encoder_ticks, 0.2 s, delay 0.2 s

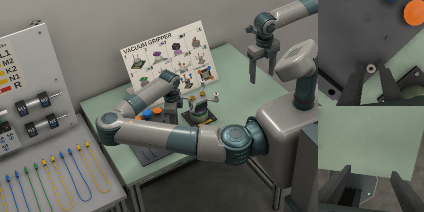R joints 117 32 -96 124 -66 85 -95, 445 -100 178, 0 0 -100, 9 -100 0, 84. L joints 96 59 -97 124 91 -86 -56, 493 298 22, 0 0 -100, 85 -52 0, 30. Torso joints 617. Base. Camera -773 725 1355, 71 -21 -67, -37 -92 -11
3385,2410,958,3457,1300,3011,964,84,3138,2716,940,3461,3084,1067,1409,30,617,0,0,2048

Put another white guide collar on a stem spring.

3385,2410,958,3457,1300,3011,964,84,3141,2715,942,3460,3089,1064,1403,0,617,0,0,2048
